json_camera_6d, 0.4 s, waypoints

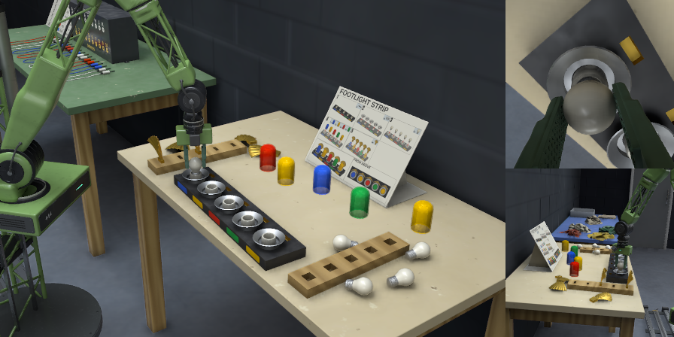R -186 -6 2000, 0 90 44, 99 -6 13, 43. Base. Camera 959, 0 -90 -44
{"arm": {"position": [-0.186, -0.006, 2.000], "rotation": [-0.147, -0.440, 0.886, 0.989, -0.064, 0.132], "gripper": 0.043}, "base": [0.000, 0.000, 0.000]}

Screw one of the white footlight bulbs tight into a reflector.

{"arm": {"position": [-0.186, -0.006, 2.001], "rotation": [0.482, -0.389, 0.785, 0.876, 0.214, -0.432], "gripper": 0.041}, "base": [0.000, 0.000, 0.000]}
